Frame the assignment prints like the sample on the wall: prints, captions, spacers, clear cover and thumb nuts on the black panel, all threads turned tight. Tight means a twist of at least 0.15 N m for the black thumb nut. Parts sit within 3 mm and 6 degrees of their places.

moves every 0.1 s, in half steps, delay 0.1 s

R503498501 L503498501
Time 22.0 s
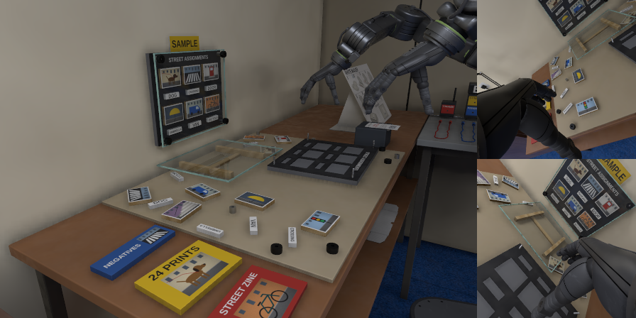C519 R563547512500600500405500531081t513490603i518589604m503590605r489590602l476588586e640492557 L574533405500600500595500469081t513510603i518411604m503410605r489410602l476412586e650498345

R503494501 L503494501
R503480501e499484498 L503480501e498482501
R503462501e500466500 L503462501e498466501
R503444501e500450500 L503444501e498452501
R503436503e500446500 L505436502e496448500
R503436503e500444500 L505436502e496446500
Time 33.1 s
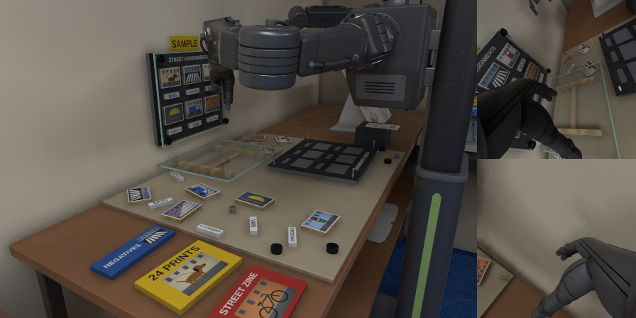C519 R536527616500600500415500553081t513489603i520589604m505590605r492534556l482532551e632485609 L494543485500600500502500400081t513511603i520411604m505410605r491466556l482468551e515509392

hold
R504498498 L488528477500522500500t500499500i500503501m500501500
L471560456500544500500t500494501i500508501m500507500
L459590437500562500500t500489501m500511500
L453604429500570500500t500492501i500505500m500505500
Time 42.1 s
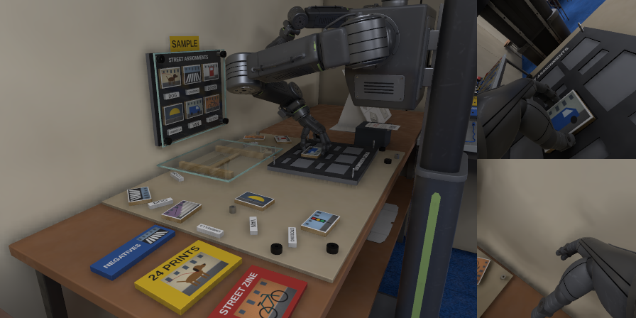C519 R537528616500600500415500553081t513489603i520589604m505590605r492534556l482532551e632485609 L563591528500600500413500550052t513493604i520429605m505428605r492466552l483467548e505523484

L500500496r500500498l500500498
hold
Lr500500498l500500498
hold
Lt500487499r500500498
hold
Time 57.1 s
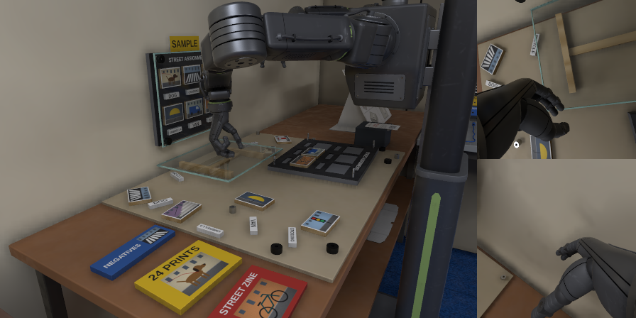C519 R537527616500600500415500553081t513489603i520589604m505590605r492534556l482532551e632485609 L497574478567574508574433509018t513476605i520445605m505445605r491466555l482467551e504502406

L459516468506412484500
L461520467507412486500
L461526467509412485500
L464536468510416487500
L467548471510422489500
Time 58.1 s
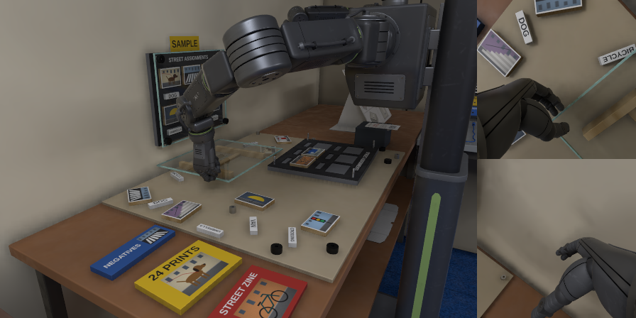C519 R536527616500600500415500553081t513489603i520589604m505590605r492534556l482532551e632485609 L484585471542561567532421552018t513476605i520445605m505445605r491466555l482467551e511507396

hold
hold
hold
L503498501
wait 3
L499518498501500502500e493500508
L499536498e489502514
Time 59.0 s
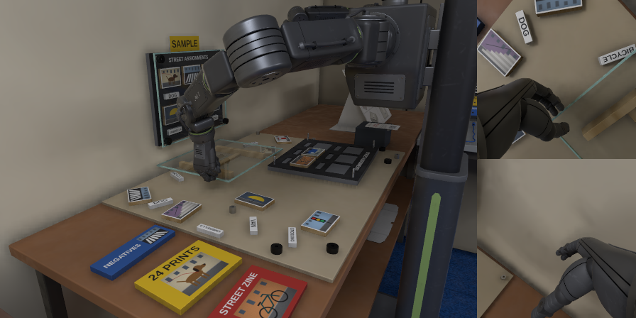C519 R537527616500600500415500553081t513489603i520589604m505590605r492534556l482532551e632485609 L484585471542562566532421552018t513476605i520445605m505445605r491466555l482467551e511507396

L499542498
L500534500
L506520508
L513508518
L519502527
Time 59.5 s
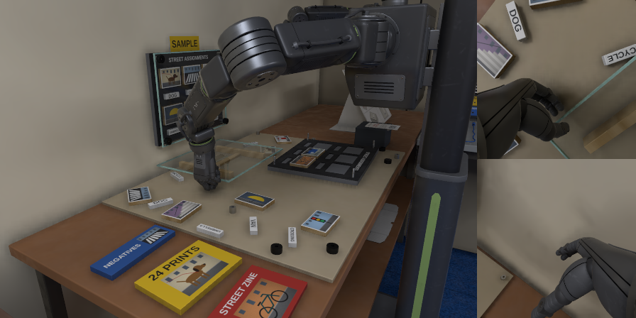C519 R536527616500600500415500553081t513489603i520589604m505590605r492534556l482532551e632485609 L484592472542562567533421552018t513476605i520445605m505445605r491466555l482467551e508508399

L521500528
L516500521
L509502511
hold
hold
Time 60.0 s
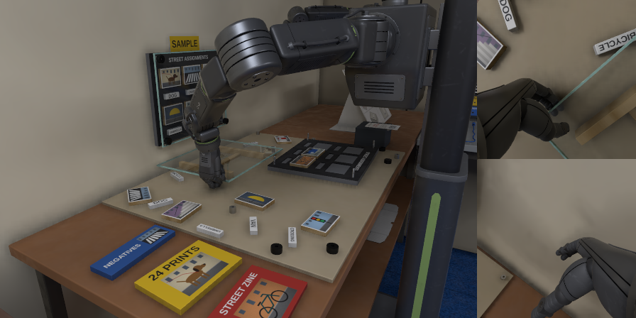C519 R536527616500600500415500553081t513489603i520589604m505590605r492534556l482532551e632485609 L487592476542562567533421552018t513476605i520445605m505446605r491466555l482467551e507509401

hold
Lt500494500i500505500m500505500
hold
Li500505500m500505500
Lt500495500i500501500m500505500
Lt500495500m500505500
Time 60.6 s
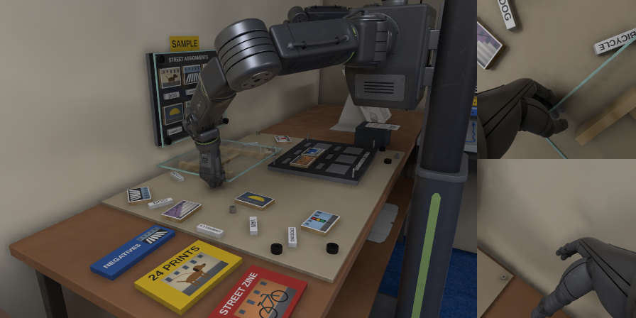C519 R536527616500600500415500553081t513489603i520589604m505590605r492534556l482532551e632485609 L487592476542562567533421552008t513470605i520449606m505451605r491466555l482467551e507509401

Lt500496500m500505500
Lt501487495i499509497m500506497r500500499l500500499
Lt503474487i497516494m499512492r500500497l500500498
Lt505465478i496520491m498517488l501500498
Lt505467479i497518492l501500498
Lt505467480i496518492m498517489r500500498l501500498
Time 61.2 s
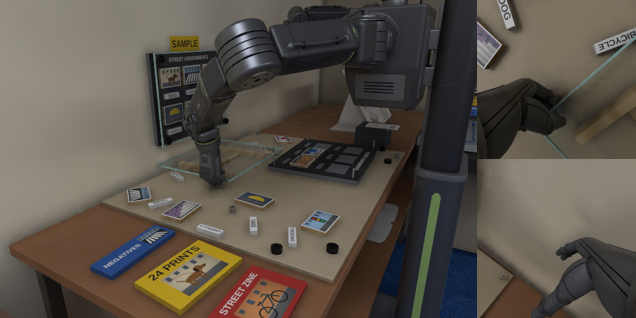C519 R536527616500600500415500553081t513489603i520589604m505590605r492534556l482532551e632485609 L487592477542561567532421552000t513466604i520452605m506453605r491466553l482467548e507509401

Lt505468480r500500498
Lm498518489r500500498l500500498
hold
Lr500500498l500500498
hold
L501498497
L501498487r500499498l500499498
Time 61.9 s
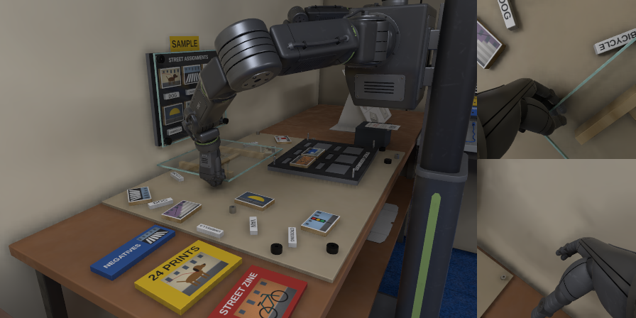C519 R536527616500600500415500553081t513489603i520589604m505590605r492534556l482532551e632485609 L487592476542561567532421552000t514466604i522452604m505454605r492467549l482467545e507509401

L499498474
L499500459
L499500450
L501498449
L502498455r500499499l500499499
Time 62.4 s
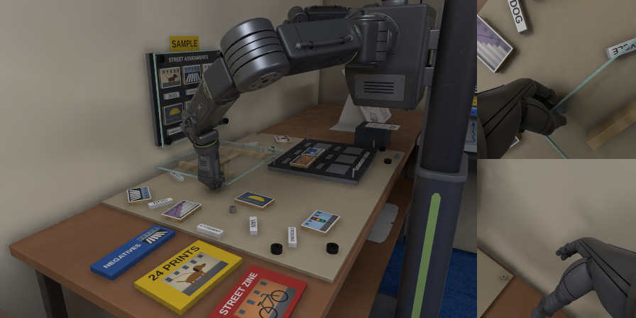C519 R537527616500600500415500553081t513489603i520589604m505590605r492534556l482532551e632485609 L487592469542561567532421552000t514466604i522452604m505454605r492466548l482466543e511509396

L501498469
hold
hold
hold
hold
hold
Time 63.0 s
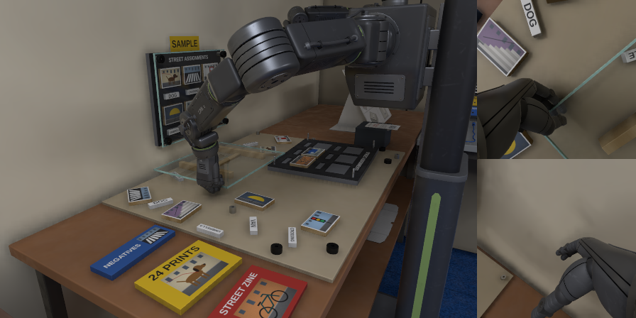C519 R536527616500600500415500553081t513489603i520589604m505590605r492534556l482532551e632485609 L487592465542561567532421552000t514466604i522452604m505454605r492465547l481465542e513509393

hold
L501498497
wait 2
Lt502482492i496509497m499509495
Lt501500500i500501500m500501500
Lt500501500i500499500m500499500
Lt500501500i501499500m501499500
Lt500501499i500499499m500498499
Lt500502499i500499499m500498499
Lt500506500i500496500m500495499r500500501l500501503
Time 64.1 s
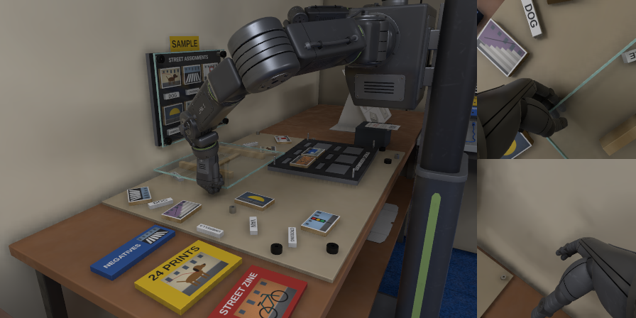C519 R536527616500600500415500553081t513489603i520589604m505590605r492534556l482532551e632485609 L487592465542561567533421552007t514469604i522449605m505450605r492465547l481465542e513509393

Lt499506501i499495501m500495500r500501505
L498498495t499504501i498496501m500497500r500501504l501502505
L493500484i498500500l501501502
L487500475i499502500m500501500r500500504l500500501
L482500469l500500501
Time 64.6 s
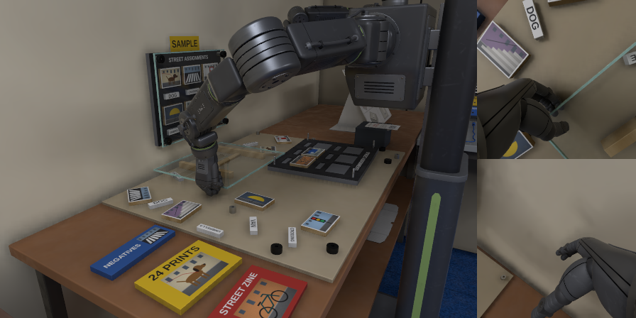C519 R536527616500600500415500553081t513489603i520589604m505590605r492534556l482532551e632485609 L485592463542562567533421552016t513475604i520445605m505446605r492466552l482467547e514509393

L482482471r500500504
L488454477
L494444487l500500501
L499458494l500500501
Ll500500501
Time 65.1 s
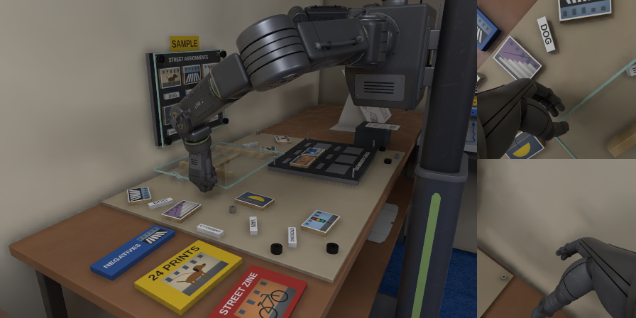C519 R537527616500600500415500553081t513489603i520589604m505590605r492534556l482532551e632485609 L483585459542562567533421552016t513475604i520446605m505447605r492466555l482467548e517508389

L502492499l501500502
hold
hold
L482488499492506506500t500503500i499497500m500497500
L462478499483514512500t500508500i499492500m500491500
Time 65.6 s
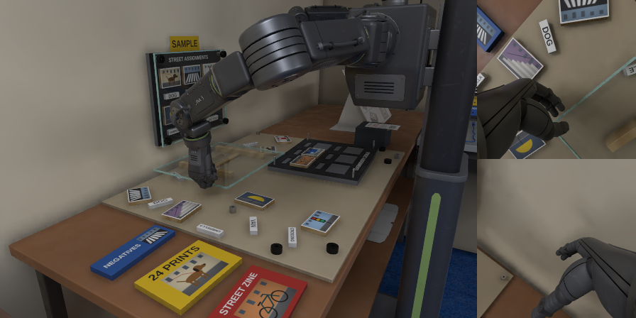C519 R536527616500600500415500553081t513489603i520589604m505590605r492534556l482532551e632485609 L482584459542562566534422553016t513475604i520446605m505447605r492466556l483467550e517507389

L442474502473524519500t500514500i500487500m500486500
L431480502469528523500t500517500i500484500m500483500e453484547
L424486501467532528500t500518500i500483500m500483500e453482552
L421490500467532530500e458484554
L421494500468532532500e460486553
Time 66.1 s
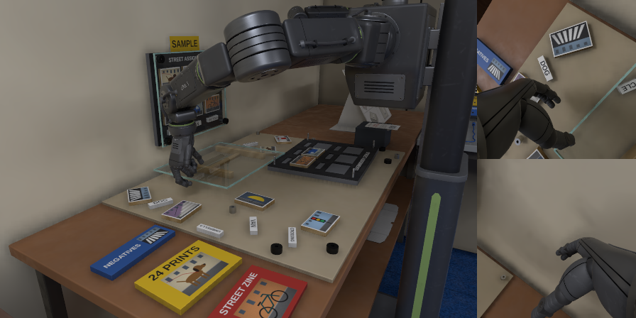C519 R536528616500600500415500553081t513489603i520589604m505590605r492534556l482532551e632485609 L468581458541580544555440558061t512497605i520424606m505424605r492466556l483467550e509505398

L423498499469532534500e464488551
L423500499471534537500
L423502499471534539500
L423504499474534540500
L425508499476532539500
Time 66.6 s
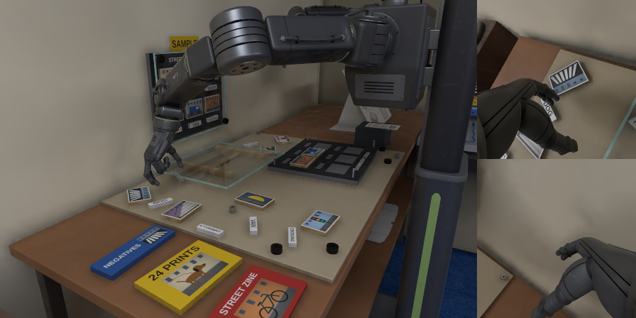C519 R536527616500600500415500553081t513489603i520589604m505590605r492534556l482532551e632485609 L452582458527595518579468552065t512500605i520422605m505422605r492466556l483467550e503503407

L427512498478532538500
L431516498480530539500
L440520498485528535500
L453522497489522529500e492522517
L471518498493516519500e493520514
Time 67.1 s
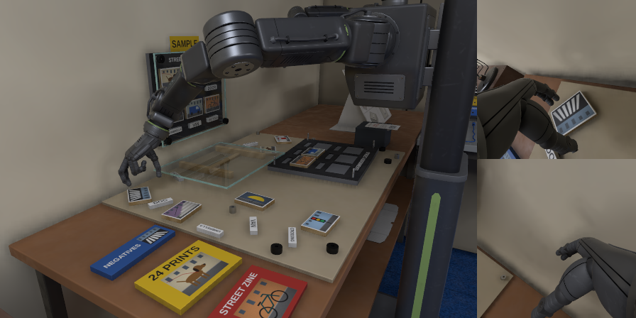C519 R536527616500600500415500553081t513489603i520589604m505590605r492534556l482532551e632485609 L437586457505600502593495537065t512500605i520422605m505422605r492466556l483467550e500505412

L487510499496508511500e498516505
L496504500e499510503
Le499506503
hold
hold
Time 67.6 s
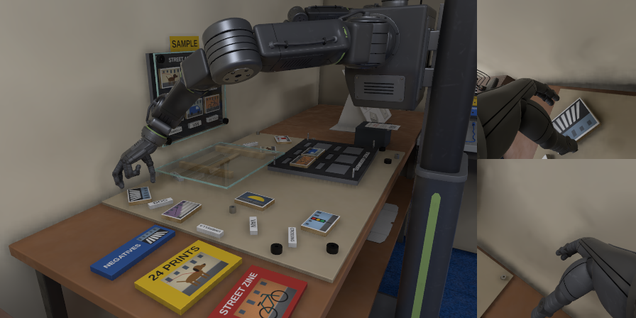C519 R537527616500600500415500553081t513489603i520589604m505590605r492534556l482532551e632486609 L435587457500600500594500534065t512500605i520422605m505422605r492466556l483467550e500507412

L503522497
L505542496
L505548496500498500500
L504538498
L502522499
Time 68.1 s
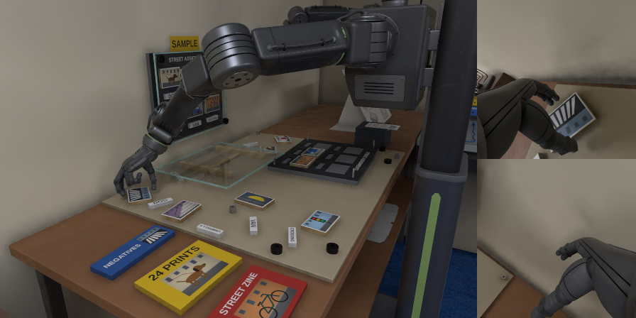C519 R536527616500600500415500553081t513489603i520589604m505590605r492534556l482532551e632485609 L435594456500600500594500534065t512500605i520422605m505422605r492466556l483467550e500510414

hold
hold
Lt500498500i500502500m500503500
Lt500492500i500508500m500505500
Lt500490500i500509500m500505500
Lt500496500i500504500m500505500
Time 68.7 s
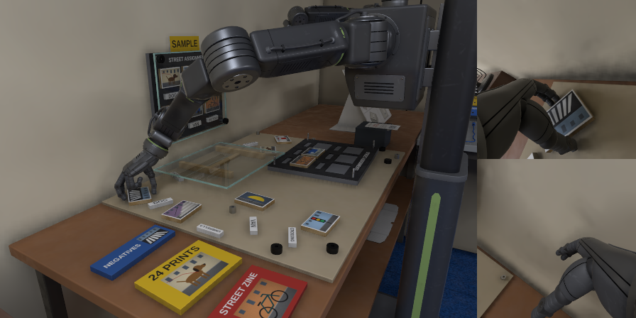C519 R537527616500600500415500553081t513489603i520589604m505590605r492534556l482532551e632485609 L435595456500600500594500534057t513496605i520427606m505426605r492466556l483467550e499511415

Lt500501500i500499500m500505500
Lt500498500i500501500m500501500
Lt501492500i500503500m500501500r500500499l500500499
Lt501486500i500506500m500503500r500500497l500500498
L502496499t501487499m500505499
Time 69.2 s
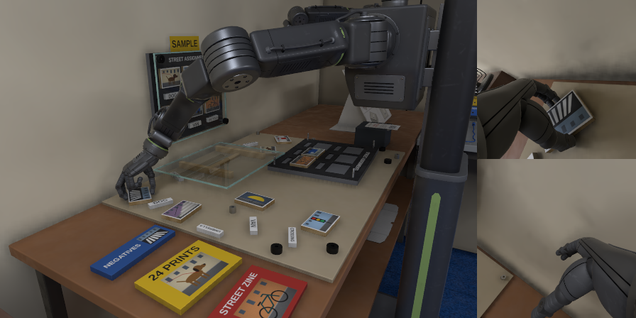C519 R536527616500600500415500553081t513489603i520589604m505590605r492534556l482532551e632485609 L435595456500600500594500534053t513493605i520428605m505428605r492466555l482467549e499511415

L502480499t500488499i499507500m500506499l500500498
L502462499r500500498l500500498
L502436499r500500498e507470481
L502416499r500500498l501500498e508464479
L503408501e510464478
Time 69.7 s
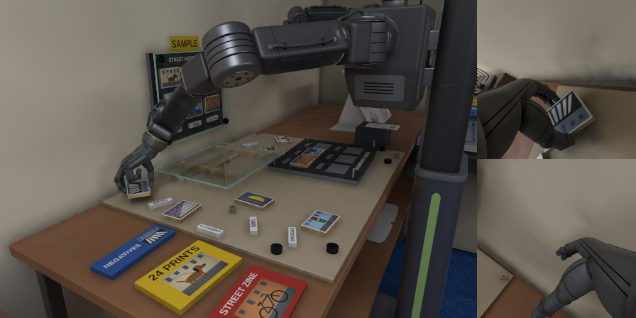C519 R536527616500600500415500553081t513489603i520589604m505590605r492534556l482532551e632486609 L435587456500600500594500534052t512493605i520429606m505428605r492466551l482467546e500507412

L502414499r500500498l500499498e511472480
L502440499e509480485
L502466499
Lr499499498l500499498
hold
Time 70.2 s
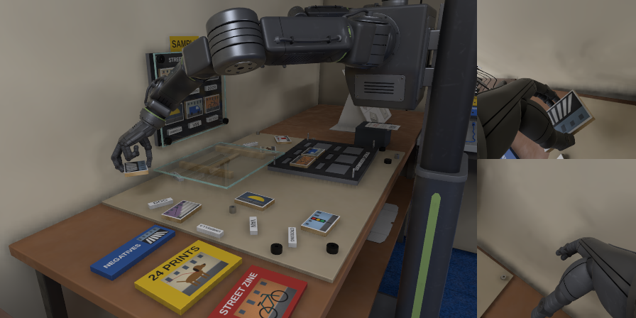C519 R537527616500600500415500553081t513489603i520589604m505590605r492534556l482532551e632485609 L435575456500600500594500534052t512493605i520429606m505428605r492466549l482466544e502503409

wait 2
Lr500499499
B499500500
B492500500
B479500500
B464500500
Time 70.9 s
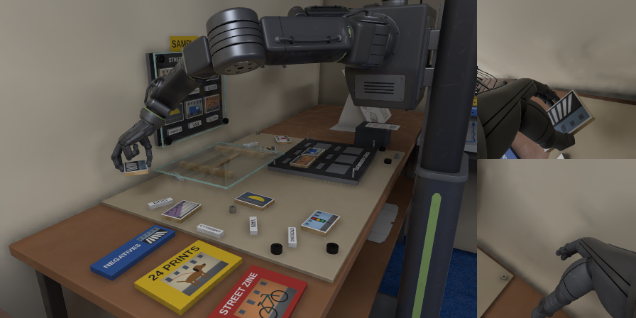C519 R537528616501600500415501553081t513489603i520589604m505590605r492534556l482532551e636485607 L436576456501600500594500534052t512493605i520429606m505428605r491465547l482465543e506503406

B451500500
B444499500
B441499500
B444500500
B450500500
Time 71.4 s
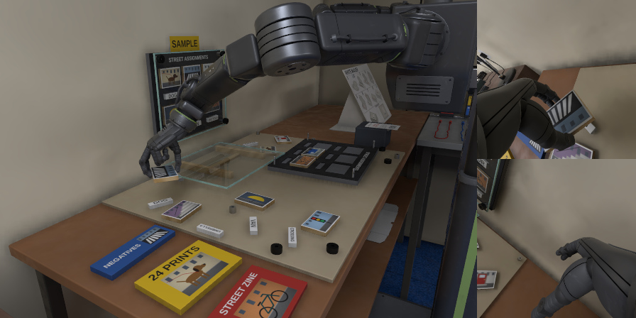C519 R563527600500600500415500553081t513489603i520589604m505590605r492534556l482532551e660485592 L462575440500600500594500535052t512493605i520429606m505428605r491465547l482465543e530503392

B461500500
B474500500
hold
hold
hold
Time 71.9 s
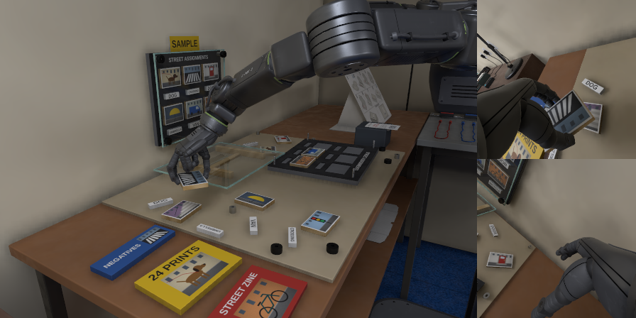C519 R576527592500600500415500553081t513489603i520589604m505590605r492534556l482532551e670485586 L474575432500600500594500534052t512493605i520429606m505428605r491465547l482465543e540503386

hold
hold
hold
hold
hold
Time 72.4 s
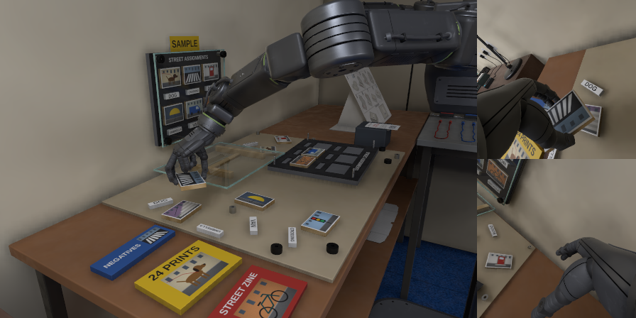C519 R575527593500600500415500553081t513489603i520589604m505590605r492534556l482532551e670485586 L474575433500600500594500535052t512493605i520429606m505428605r491465547l482465543e540503385

hold
L532500523500506500500
L568500544500514500500
L597500566500520500500
L611502575500524500500
